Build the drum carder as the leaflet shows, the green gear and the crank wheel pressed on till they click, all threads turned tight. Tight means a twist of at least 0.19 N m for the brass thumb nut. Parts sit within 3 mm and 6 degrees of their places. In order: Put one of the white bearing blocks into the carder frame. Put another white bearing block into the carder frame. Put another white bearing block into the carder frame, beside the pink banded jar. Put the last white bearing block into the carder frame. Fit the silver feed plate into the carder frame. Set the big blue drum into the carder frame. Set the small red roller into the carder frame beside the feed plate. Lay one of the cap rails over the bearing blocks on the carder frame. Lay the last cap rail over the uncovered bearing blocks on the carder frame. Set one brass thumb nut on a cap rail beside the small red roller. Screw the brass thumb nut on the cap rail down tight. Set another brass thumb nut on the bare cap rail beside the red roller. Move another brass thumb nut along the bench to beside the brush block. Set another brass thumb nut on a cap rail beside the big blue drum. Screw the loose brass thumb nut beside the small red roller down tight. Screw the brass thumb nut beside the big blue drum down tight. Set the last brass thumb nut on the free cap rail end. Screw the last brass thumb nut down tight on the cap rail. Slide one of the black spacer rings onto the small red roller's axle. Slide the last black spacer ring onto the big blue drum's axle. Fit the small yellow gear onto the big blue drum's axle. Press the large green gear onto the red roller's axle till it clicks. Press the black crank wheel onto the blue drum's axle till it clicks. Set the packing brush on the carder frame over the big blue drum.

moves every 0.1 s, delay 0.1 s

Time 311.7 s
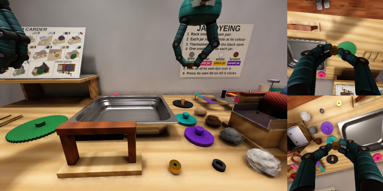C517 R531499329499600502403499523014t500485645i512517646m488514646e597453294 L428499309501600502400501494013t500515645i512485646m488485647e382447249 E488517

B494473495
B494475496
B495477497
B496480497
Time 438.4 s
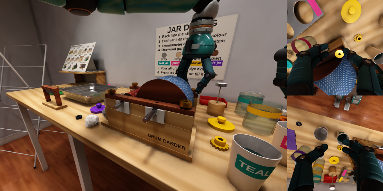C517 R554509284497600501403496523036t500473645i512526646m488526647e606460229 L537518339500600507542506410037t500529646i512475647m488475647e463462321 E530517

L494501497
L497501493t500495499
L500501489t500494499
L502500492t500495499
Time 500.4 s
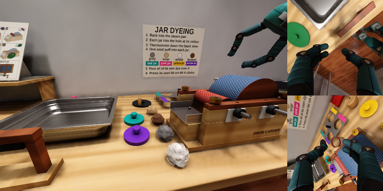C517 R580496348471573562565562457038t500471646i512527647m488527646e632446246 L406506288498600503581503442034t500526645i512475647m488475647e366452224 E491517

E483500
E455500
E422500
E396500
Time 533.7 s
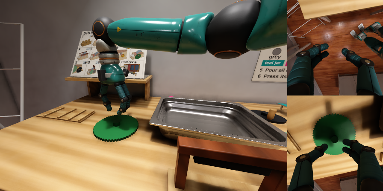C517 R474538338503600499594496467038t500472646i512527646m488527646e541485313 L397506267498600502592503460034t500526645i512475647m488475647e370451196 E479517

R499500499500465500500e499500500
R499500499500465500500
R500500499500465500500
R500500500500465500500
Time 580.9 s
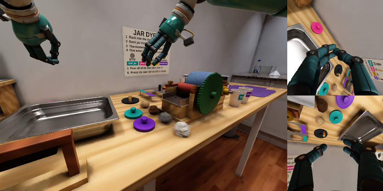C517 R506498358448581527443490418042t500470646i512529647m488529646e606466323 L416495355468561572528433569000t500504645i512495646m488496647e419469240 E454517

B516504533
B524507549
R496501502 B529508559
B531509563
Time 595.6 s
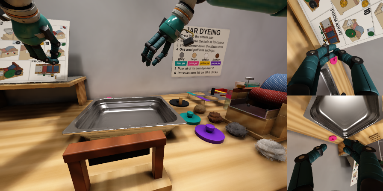C517 R508499360450582526439488422042t500470646i512529647m488529646e607467322 L416495355468561573528433569000t500504645i512495646m488496647e420469240 E454517

R535517529482521494500
R535517529484522493500
R535517528485523492500
R535517529486524492500
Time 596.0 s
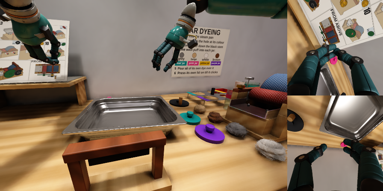C517 R522506371463591519419479445042t500470646i512529647m488529646e606463322 L416495355468561572528433569000t500504645i512495646m488496647e420469240 E454517

R535516530487524492500e491487505
R535516530488524492500e490504510
R533518528489523491500
R532520526490523491500
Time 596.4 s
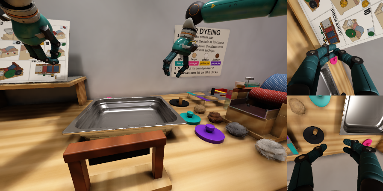C517 R538513383479597510403481482042t500470646i512529647m488529646e602464325 L416495355468561572528433569000t500504645i512495646m488496647e420469240 E454517

R530523525492522491500
R527525522493520491500
R519532516495515493500
R510537509497509495500
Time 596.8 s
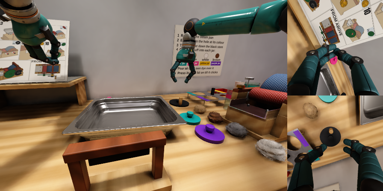C517 R550524392494600502401494514042t500470646i512529647m488529646e596473330 L416495355468561572528433569000t500504645i512495646m488496647e420469240 E454517

R504531504499504498500
R501519501
R500510500
hold
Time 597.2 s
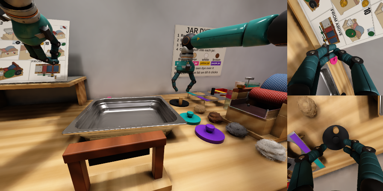C517 R552536394496600500402496519042t500470646i512529647m488529646e595477331 L416495355468561573529433569000t500504645i512495646m488496647e420469240 E454517

R500501500
hold
hold
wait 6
R499510504
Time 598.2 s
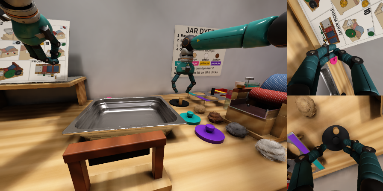C517 R552536394497600500402496519042t500470646i512529647m488529646e595477331 L416495355468561572528433569000t500504645i512495646m488496647e420469240 E454517

R498521507
R498525507
R499523505
R500523502
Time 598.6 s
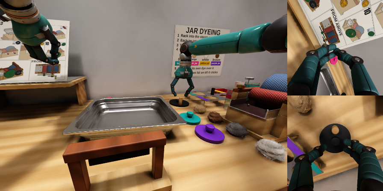C517 R552544396496600500402496519042t500470646i512529647m488529646e592483332 L416495355468561572528433569000t500504645i512495646m488496647e420469240 E454517

R500521500
R500512500
R500504500
hold
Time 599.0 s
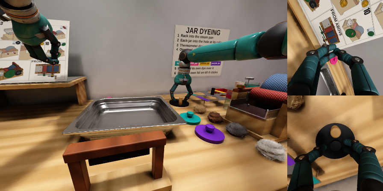C517 R552551397497600501402497519042t500470645i512529647m488529646e591485332 L416495355468561573528433569000t500504645i512495646m488496647e420469240 E454517

hold
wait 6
Rt500499500
Rt500504500i500495500m500495500
hold
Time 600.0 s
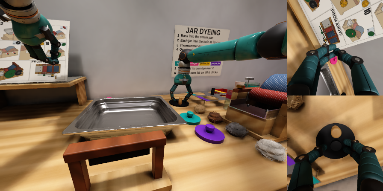C517 R552551396497600501402497519041t500471645i512528647m488528646e591485332 L416495355468561572528433569000t500504645i512495646m488496647e420469240 E454517

Rt500504500i500494500
Rt500504500i500494500m500495500
Rt500505500i500494500m500495500
Ri500499499
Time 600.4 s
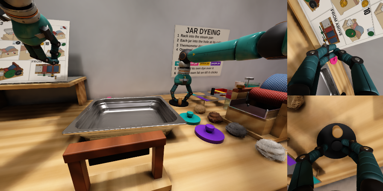C517 R552551396497600501402497519032t500474645i512523647m488523647e591485332 L416495355468561573528433569000t500504645i512495646m488496647e420469240 E454517

Rt500505500i500500499m500501500
Rt500505500m500501500
Rt500505500
Rt500505500
Rt500505500
Rt500506500
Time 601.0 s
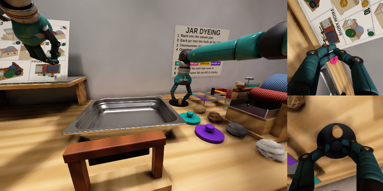C517 R552550396497600501402497519027t500480646i512524647m488523647e591485332 L416495355468561573528433569000t500504645i512495646m488496647e420469240 E454517

Rt500506500
Rt500506500
Rt500504500
Rt500508496i500494498m500493498
Rt500516492i500487496m500486496
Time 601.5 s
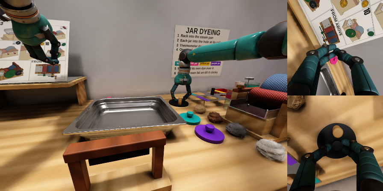C517 R552550396497600501402497519024t500483646i512524647m488524647e591485332 L416495355468561573528433569000t500504645i512495646m488496647e420469240 E454517

Rt500523488i500480494m500480493
Ri500481494
Rt500521490
hold
Rt500517492i500485495m500486495
Rt500516493
Rt500519492i500483495m500484495
Rt500521490i500481494m500482494
hold
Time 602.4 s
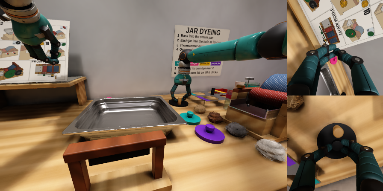C517 R552551396497600500402497519020t500484645i512522646m488521646e591485332 L416495355468561573528433569000t500504645i512495646m488496647e420469240 E454517

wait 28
Rt500520491
hold
hold
hold
hold
hold
hold
hold
hold
hold
hold
hold
hold
hold
hold
hold
hold
hold
hold
hold
hold
hold
hold
hold
hold
hold
hold
Ri500481493
hold
hold
hold
hold
hold
hold
hold
hold
hold
hold
hold
hold
hold
hold
hold
Rt500519492
hold
hold
hold
hold
hold
hold
hold
hold
R500485500 L487501489498495500500
R500468500 L473501478496490500500
R499454500501498500500t500518492i500483493m500485494 L466501472496487501500
R498450497501494500500t500516494i500485495m500487495 L467502472496487501500
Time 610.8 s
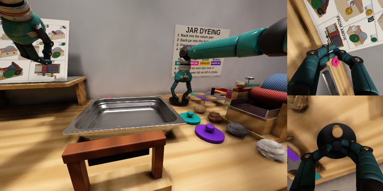C517 R552542396497600501402497519020t500484645i512522646m488521646e592480332 L408495349461563567522436573000t500504645i512495646m488496647e415468236 E454517

R495451495501490501500t500518492i500483494m500485494 L467503473496487501500
R491457491501486502500t500521491i500482494m500483494 L470502475497488501500
R484464486501481503500t500521490i500482493m500484494 L481502484498492501500
R479470481501477503500
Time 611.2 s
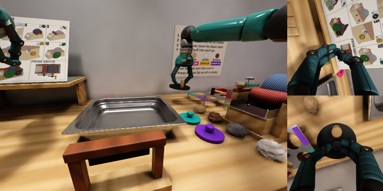C517 R547520393494600502400494497020t500484646i512522646m488520646e594471331 L394497337448565555509440579000t500504645i512495646m488496647e411467232 E454517

R473477477502474503500
R468482474503472504500e500499500
R465486471504470504500
R463488469504469504500
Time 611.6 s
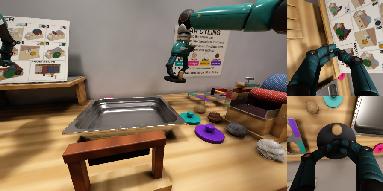C517 R536513384488599502408490462020t500484645i512522646m488519645e594470331 L394497337448565555508440579000t500504645i512495646m488496647e411467232 E454517

R463488468505469504500
R463487469505470504500
R463488469506470504500
R463488469506470504500
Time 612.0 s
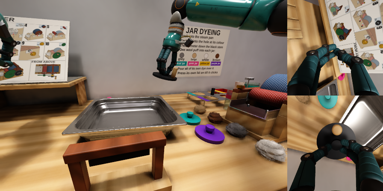C517 R519507370482598503435490425020t500484645i512522646m488519645e591471333 L394497337448565555508440579000t500504645i512495646m488496647e411467232 E454517

R463488469506470504500
R463488470507470503500
R463488470508470503500
R463488469508470504500t500521490m500487495
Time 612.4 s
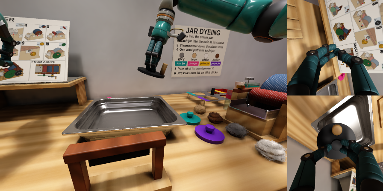C517 R503502357475597504475497403020t500484645i512522646m488519645e582474337 L394497337448565555508440579000t500504645i512495646m488496647e411467232 E454517

R464488469509471504500
R464488470509471504500
R463487470509471503500
R463488470510471503500e468495507
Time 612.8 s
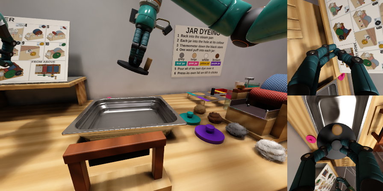C517 R485496342468595504524512404020t500484645i512522646m488519645e569476340 L394497337448565555508440579000t500504645i512495646m488496647e411467232 E454517

R463488469511471504500e469493505
R466489471510473504500
R479491482506484502500
R493498494502494501500
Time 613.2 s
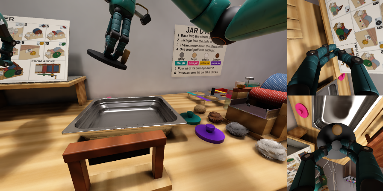C517 R471491331462593504556526421020t500484645i512522646m488519645e557474342 L394496337448565555508440579000t500504645i512495646m488496647e411467232 E454517

hold
hold
hold
hold
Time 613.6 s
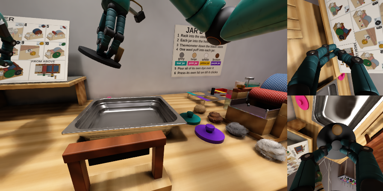C517 R471491331462592504556527422020t500484645i512522646m488519645e557474342 L394496337448565555508440579000t500504645i512495646m488496647e411467232 E454517

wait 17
Rt500522490m500488496 B500500499
B498498491
B496496477
B493493461
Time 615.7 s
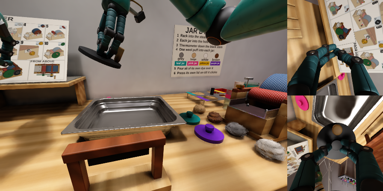C517 R471491331462592504556527422020t500484645i512522646m488519645e559474341 L394497337448566555508440579000t500504645i512495646m488496647e412467234 E454517

B491491447
B489489438
B487488431
B486488428
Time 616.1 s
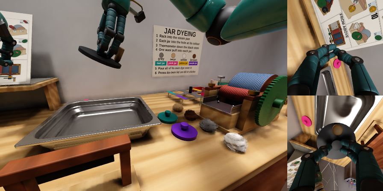C517 R471491331462592504556527422019t500484645i512522646m488519645e561474341 L394497338448566555508440579000t500504645i512495646m488496647e413467235 E454517

B487489428
B488489434
B490490442
B492492452
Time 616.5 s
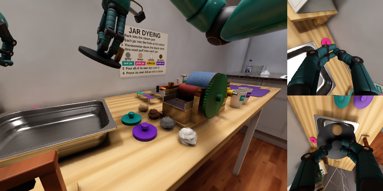C517 R471491331461592504556527422019t500484645i512522646m488519645e557474342 L394496337448565555508440580000t500504645i512495646m488496647e411467232 E454517

B494495466
B497497482
B499498493
B500498490
